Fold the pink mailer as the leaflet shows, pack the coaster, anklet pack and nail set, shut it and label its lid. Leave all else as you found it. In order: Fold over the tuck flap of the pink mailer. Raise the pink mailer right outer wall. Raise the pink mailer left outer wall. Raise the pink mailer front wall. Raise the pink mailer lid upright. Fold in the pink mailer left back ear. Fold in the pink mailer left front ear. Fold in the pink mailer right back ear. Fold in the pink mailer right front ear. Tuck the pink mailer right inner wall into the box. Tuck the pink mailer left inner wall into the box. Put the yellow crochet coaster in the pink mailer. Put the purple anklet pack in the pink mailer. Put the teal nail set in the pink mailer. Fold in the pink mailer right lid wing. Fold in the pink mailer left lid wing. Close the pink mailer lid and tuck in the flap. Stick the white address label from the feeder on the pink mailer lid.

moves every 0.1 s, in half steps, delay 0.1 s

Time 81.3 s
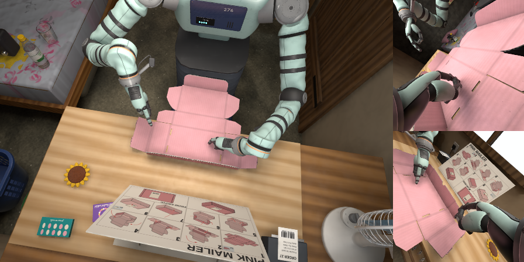C567 R462681343512599503520500402000t528566580i524592601m504534554e410680409 L530707318499600501595502469000t527434579i522417605m504467553e596683361

R467514587514498440500e517552630 L532500457531478514500i503490497
R472520586514500440500e531548626 L530514458530478515500i503488497
R479530586515498439500e547546621 L518526475517486509500i502493498
R488540584515496439500e560538614 L507534492
R498550584515496439500e568530604 L503532500
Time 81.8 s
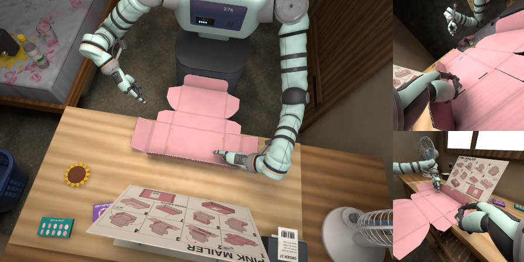C567 R455687369567573515522500402000t528566579i524592602m504534554e420696450 L536710309486596523598517487000t527434579i524408603m504467553e595680358

R506556585515496439500e570522595 L500522503
R510560584515496439500e569514583 L501514502
R509564579517496441500e562504571
R515578570517496441500e554502549 L500508503
R520592558517494441500e547508527 Li498504502
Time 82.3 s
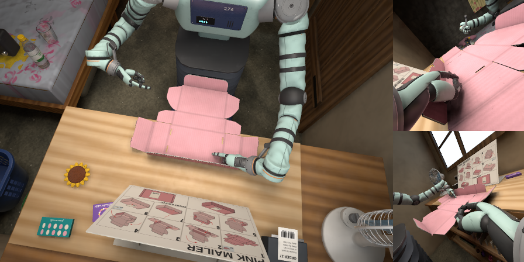C567 R458702392595523523524500403000t528566579i524592602m504534554e438699472 L537713308484596523597519488000t527434579i526404601m504467553e594680359

R527604540515494445500e536518494 Li498505502
R534606524512494454500e529524472
R555570508509496473500e536522474 Li498506502
R573524495504496489500e548516490 Li497507502
R582496491e545508502
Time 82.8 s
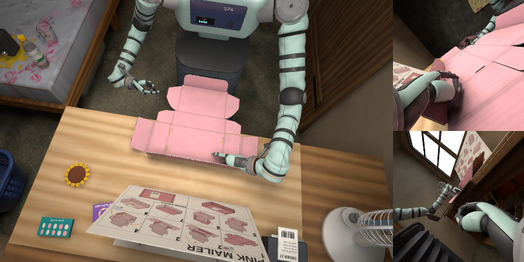C567 R469724399594480527528499404000t528566579i524592602m504534554e450704469 L536713308484596523597519488000t527434579i526405601m504467553e594680359

R586486486500500500500e527502512
R586484486e510498513 Li497508503
R583484485e512498508 Li497509504
R571486490e514500504
R555488492e510500503
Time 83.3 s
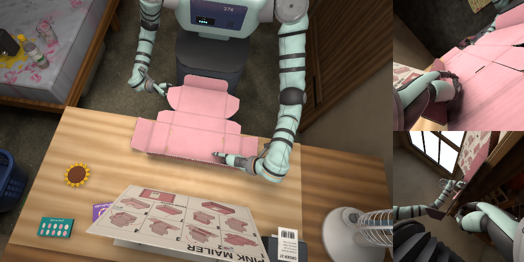C567 R492721395594479528529499404000t528566579i524592602m504534554e455704472 L536713308484596523597519487000t527434579i525405601m504467553e594680359

R529492495e503500500
R509496498 Li497510504
hold
Li496511504
Li496510503
hold
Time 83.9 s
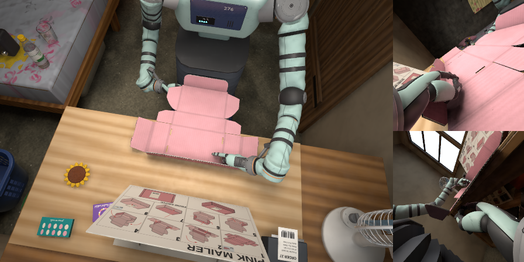C567 R497720394594480528528499404000t528566579i524592602m504534554e456704472 L536713309484596523597520487000t527434579i524406601m504467553e594680359

hold
R499498498 Li496511503
hold
Li496512504
hold
Li496512504
R501490502 Li496513504
R501472502501502502500
